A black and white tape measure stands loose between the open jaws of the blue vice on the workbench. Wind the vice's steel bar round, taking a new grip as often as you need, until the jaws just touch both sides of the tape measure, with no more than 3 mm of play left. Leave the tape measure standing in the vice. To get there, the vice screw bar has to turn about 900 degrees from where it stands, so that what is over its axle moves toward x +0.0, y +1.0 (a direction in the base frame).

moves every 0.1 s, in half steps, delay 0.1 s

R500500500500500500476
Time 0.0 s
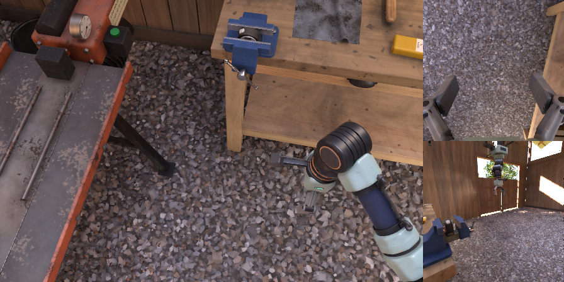C564 R545729328484599503514499599096e595699268

R500494500506500505500
R499482502517500514460
R499472502523500519461
R497464503526500519460
R497458503526500519464
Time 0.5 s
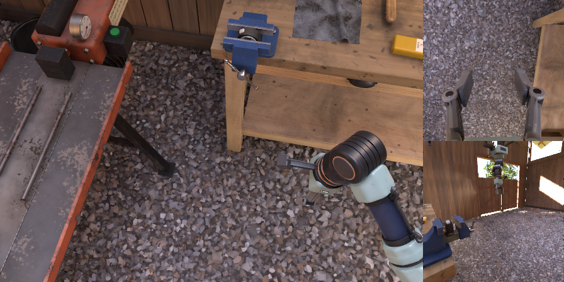C564 R545724329474595515514488598053e598702264

R499458502526500521460
R499462502526500521469
R499468502525500520500
R497478503519500515500
hold
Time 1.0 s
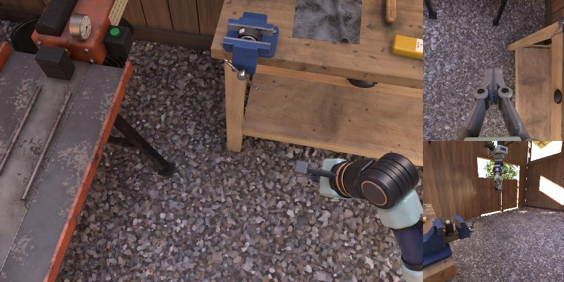C564 R545714329458583537518468593000e604708256

R499498502
hold
hold
B503501501
B511502503
B522504507
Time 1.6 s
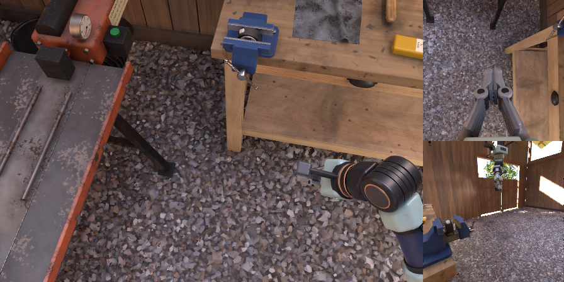C564 R544713329457582538519467592000e605709255

B533506510
B542507513
B551509516
B558511518
B561511519
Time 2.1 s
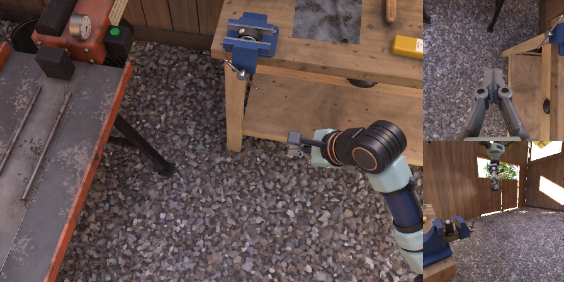C564 R540713348455582536514467593000e605709273

B563512520
B565512520
B564512519
B562511519
B557511518
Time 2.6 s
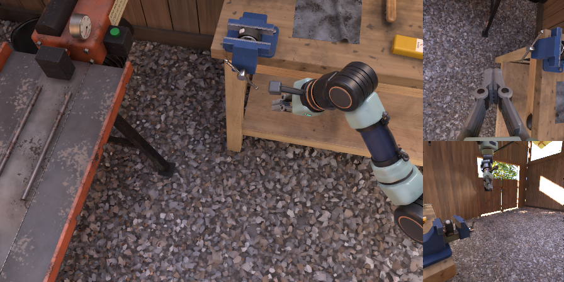C564 R532713377452582533507467594000e602709307

B550509516
B541508513
B532506510
B522504507
B512502503
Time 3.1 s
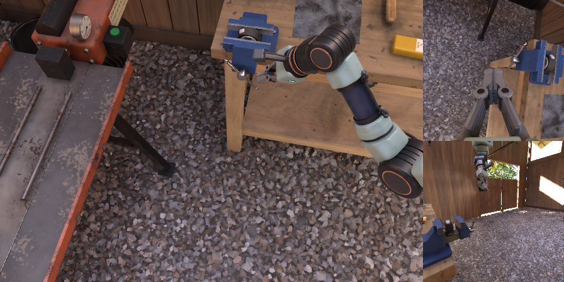C564 R525713395451582530503467594000e598709331

hold
hold
hold
hold
R499500502501500498500
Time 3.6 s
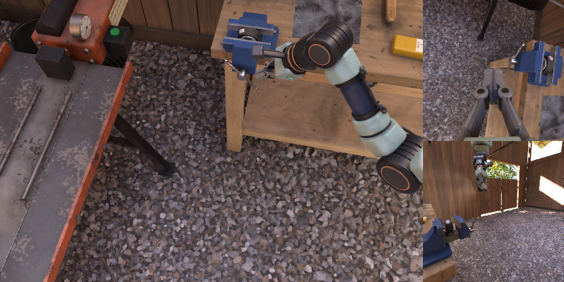C564 R524713397451582530502467594000e597709334

R494502508512502492500
R486502514524502486500
R476500520529502483500
R474500525532502482500
R471502526532502482500
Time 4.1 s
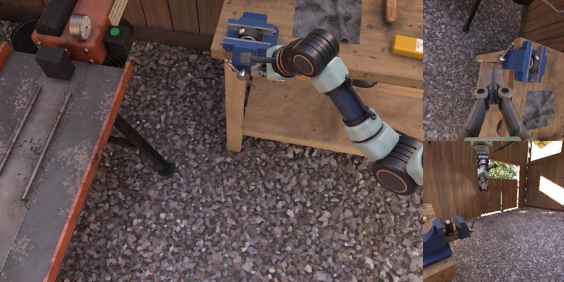C564 R521714400460580545499451587000e594708333

R476502524531504481500
R473500524529504483500
R473500524532502482500
R473502524532502482500
R473502524532502482500
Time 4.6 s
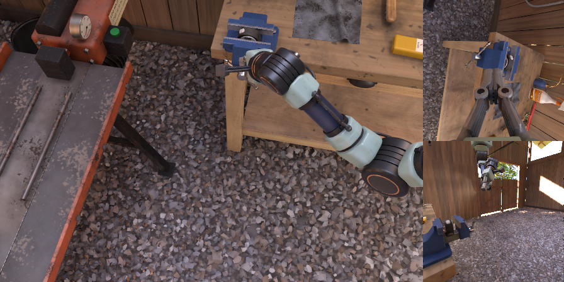C564 R513714407474570567491429570000e588706331

R473500524529502483500
R473502524529504483500
R471500526532504482500
R473500524532502482500
R476500520529502483500
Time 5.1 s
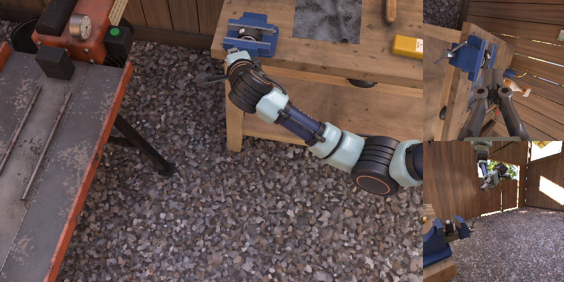C564 R506715414487551585479415548000e581703331

R482500516528502484500
R488500508519500489500
hold
R502500501
hold
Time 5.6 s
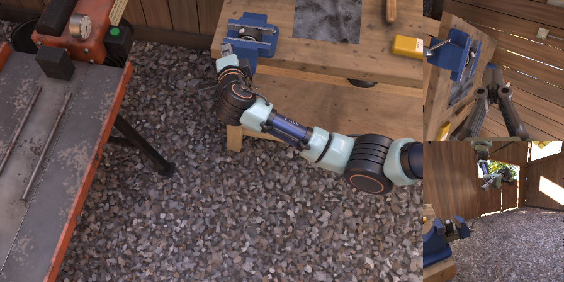C564 R503715417492538592471411534000e576700330

hold
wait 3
Re500508500
Re499514502
R500498500e497516500
Re497518500
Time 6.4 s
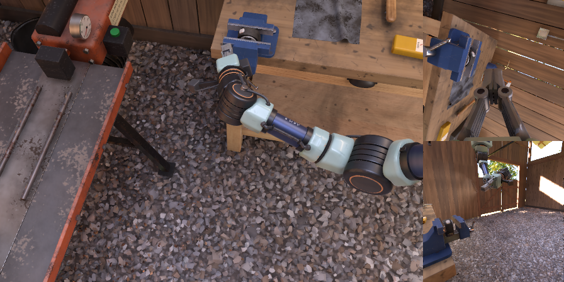C564 R503715417492538592471411534000e576702331

Re496520502
Re496524502
Re496526502
Re493530502
Re493530502
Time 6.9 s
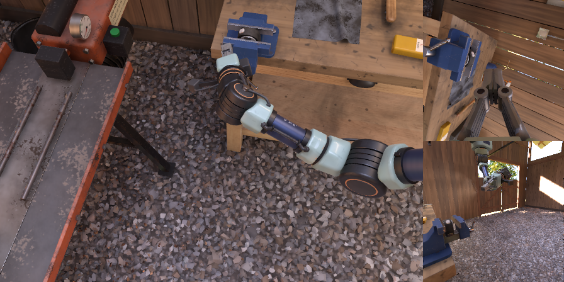C564 R503715417492538592471411534000e575708331

Re492532504
Re492534504
Re489534504
Re489532504
Re489530504
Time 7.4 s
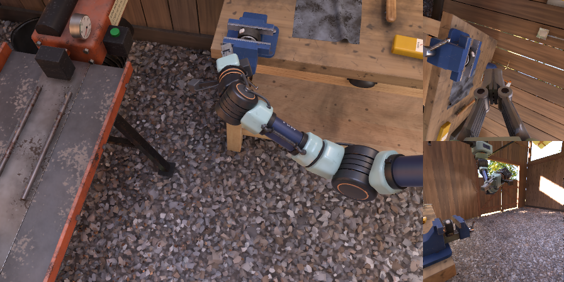C564 R503715417492538592471411534000e573716332

R500500500e489530504
Re488528506
Re488530506
Re488530506
Re488530506
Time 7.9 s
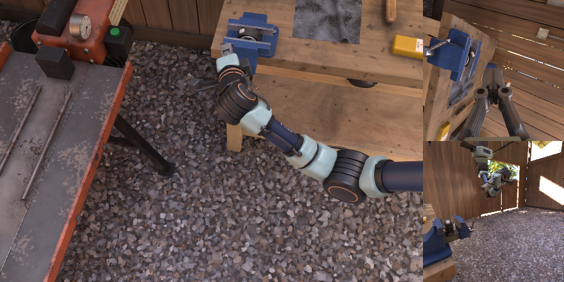C564 R503714417492538592471411534000e570725333

Re487528507
Re487528507
R500500500e485528506
Re485526506
Re485526506
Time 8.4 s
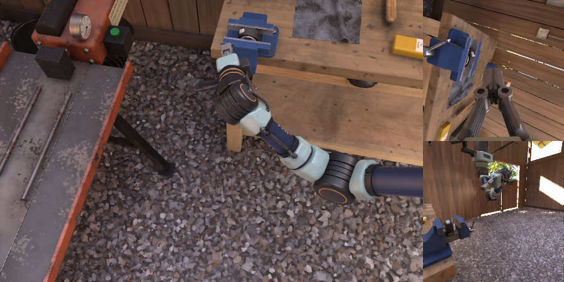C564 R503714417492538592471411534000e567732335

Re485524506
Re488522506
R500500500e489516504
Re492512504
R500502500e493512502
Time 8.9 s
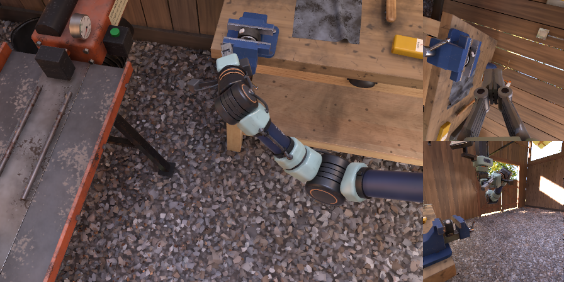C564 R503714417492538592471411534000e563738337

Re496510502
hold
hold
hold
hold
hold
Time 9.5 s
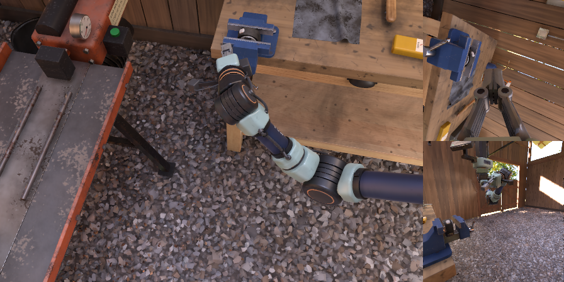C564 R503714417492538592471411534000e562740337

R513526503
R526554503
R537574505
R538578507
R541584510
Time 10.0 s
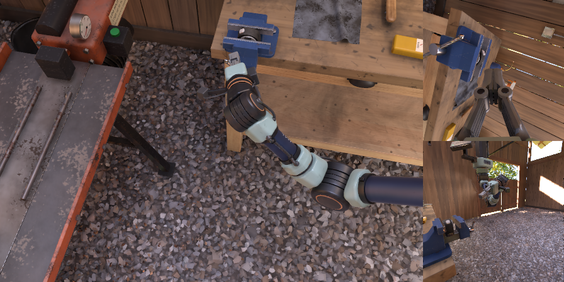C564 R509726418492538592471411534000e568746336

R542586511
R543588514
R540584520
R540582527
R535572533
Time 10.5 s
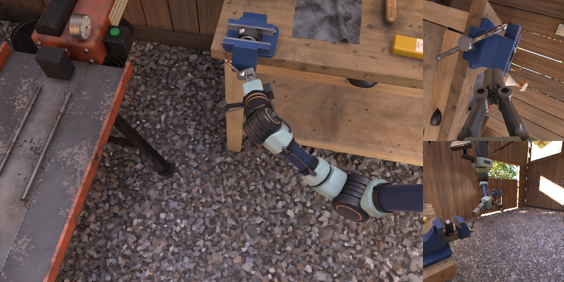C564 R520749422492538592471411534000e583758332

R512534543
R485494550
R465474544502500501500
R459480531
R452488521
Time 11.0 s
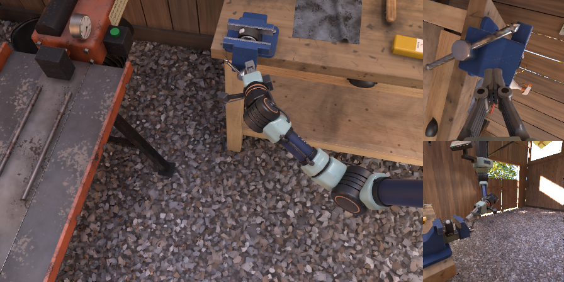C564 R518753433492537593471410533000e583756337

R443496516
R437510514
R436528512
R436552512
R441574509
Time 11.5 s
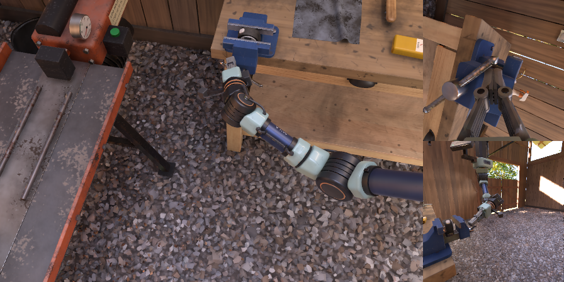C564 R504756438493537593471410533000e572747342

R470598502
R504608495
R534602486
R565590480
R599560477
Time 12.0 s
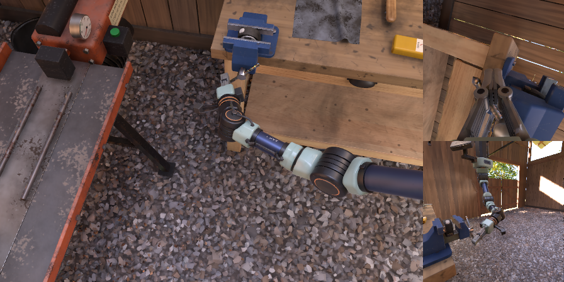C564 R502780438492536593471410532000e569743343

R611524477498500499500
R610482478
R599452482
R574420491
R540400499
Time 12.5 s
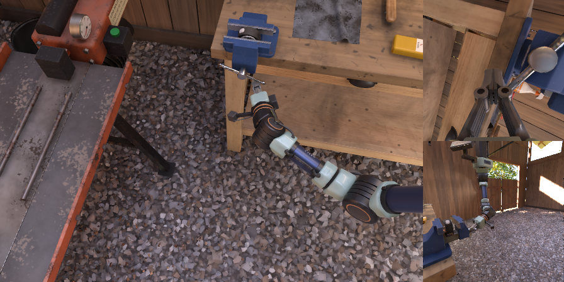C564 R527777432491538592471410534000e591761333

R498390506
R470396515
R438414522
R406438527
R393476527
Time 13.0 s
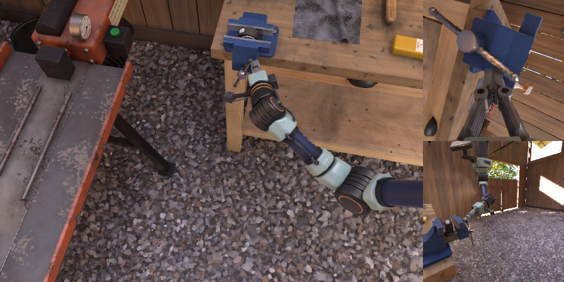C564 R521754435492538592470411534000e585757337

R394514523
R409552517
R426580512
R465600502
R501610496
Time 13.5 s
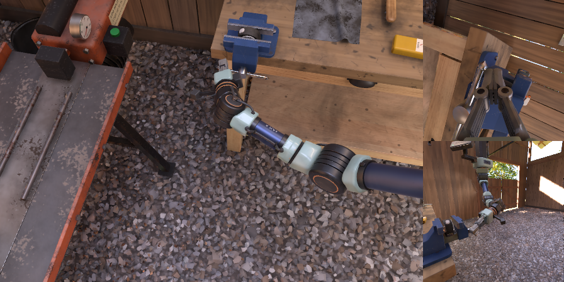C564 R499765441493536593471410533000e567741345

R535602485
R566588479
R599562477
R613528475
R607482479
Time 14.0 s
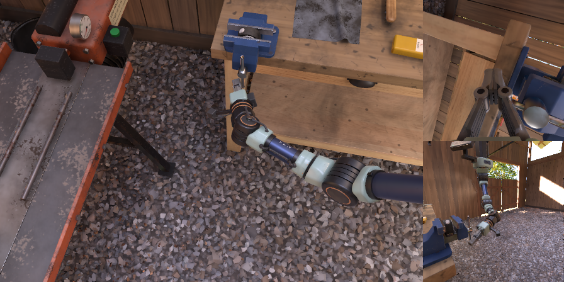C564 R513784437491537593471410533000e577751341

R598452481
R570432490
R538424497
R514450501
R506480502
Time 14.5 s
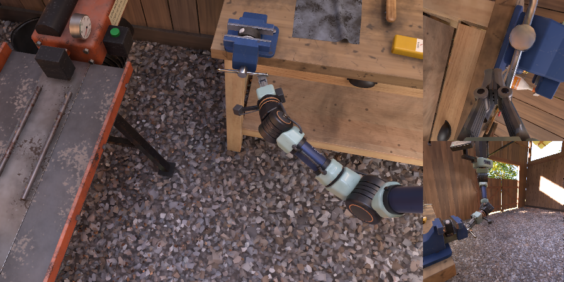C564 R530770434491537592471410533000e593762332

hold
hold
hold
hold
R499470502
R492440504
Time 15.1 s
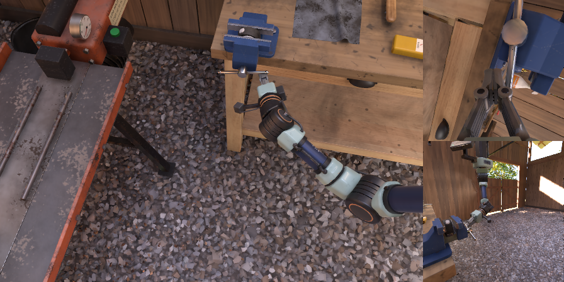C564 R530769434492537592471410533000e593762333

R471420510500500500500
R448422517
R421434524
R406460524
R404496523
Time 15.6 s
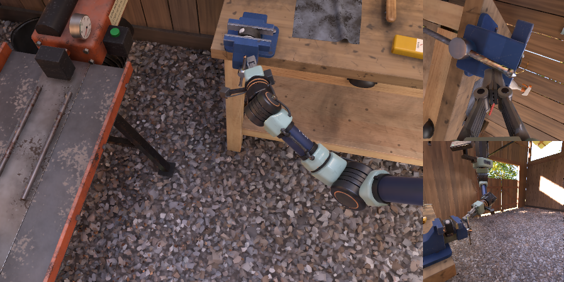C564 R518752438492538592471411534000e583755339

R407528520
R418554516
R437578508
R470596502
R501604496
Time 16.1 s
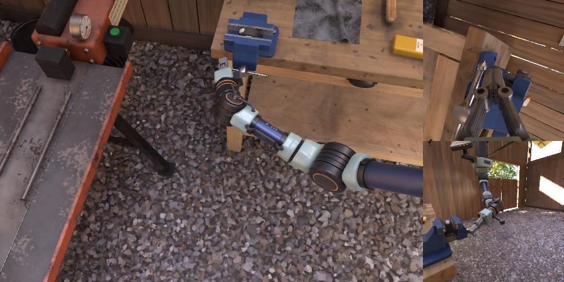C564 R499764443493537593471410533000e567741346

R528596487
R554586482
R583564480
R597538478497500500500
R593508480
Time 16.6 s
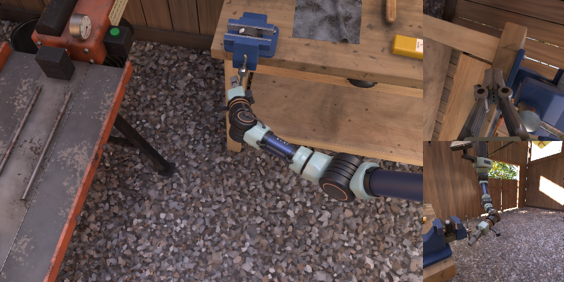C564 R511783439491537592471410533000e575749342

R581486486
R564474490
R548470495
R530470498
R521476499
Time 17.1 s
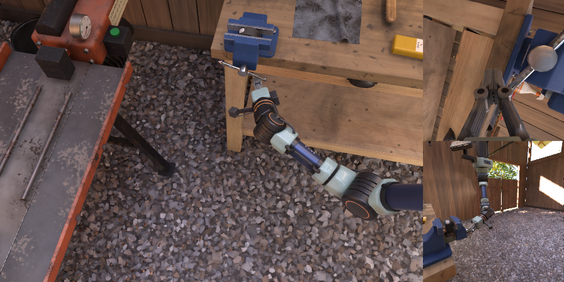C564 R527778436491538592471410534000e591761334

R513482500
R507488501
R504492501
hold
hold
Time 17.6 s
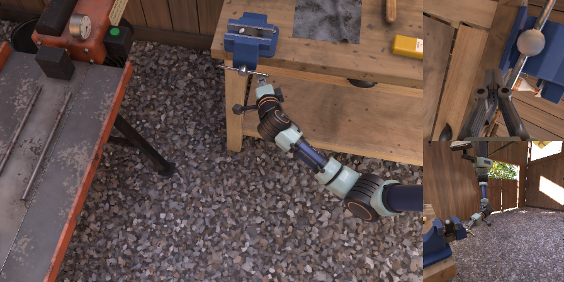C564 R529774436491538592471410534000e593762333

hold
R501498483
R499494463
R500488443
R501480432500500500540
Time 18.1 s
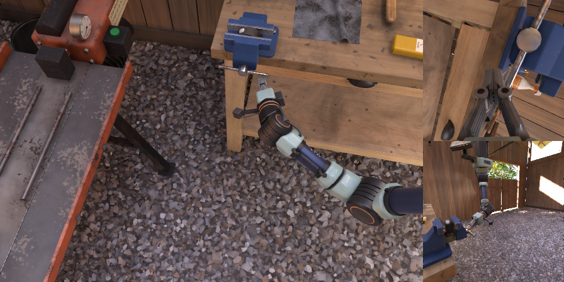C564 R529774432492538592471410534000e594763331

R505472427500500500540
R505468427500500500540
R504462431500502500540
R506460435501502498540
R506464445501500498540
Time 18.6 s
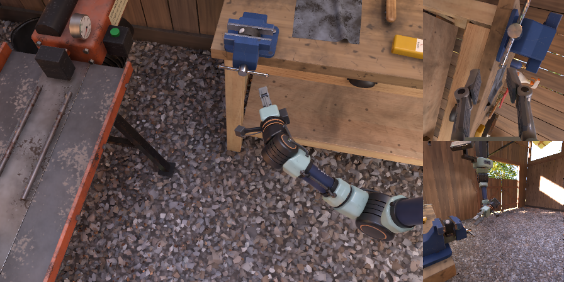C564 R531765411492538592471410534045e599766322

R504470457500500500540
R502482476500502500530
hold
hold
hold
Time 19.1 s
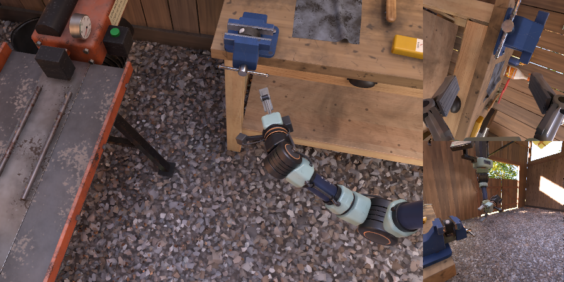C564 R531760403492537592471410534096e600767319

hold
hold
hold
hold
hold
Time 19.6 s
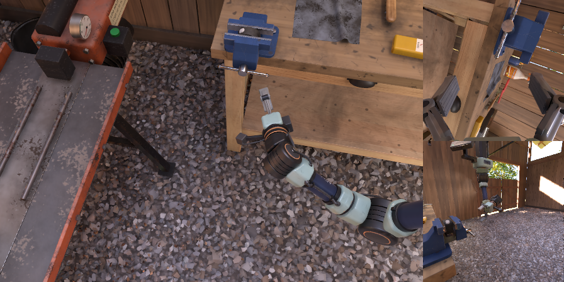C564 R531760403492537592471410534096e600767319

hold
hold
hold
hold
hold
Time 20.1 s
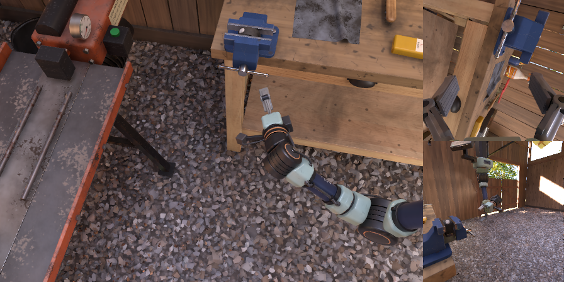C564 R531760403492537592471410534096e600767319

done
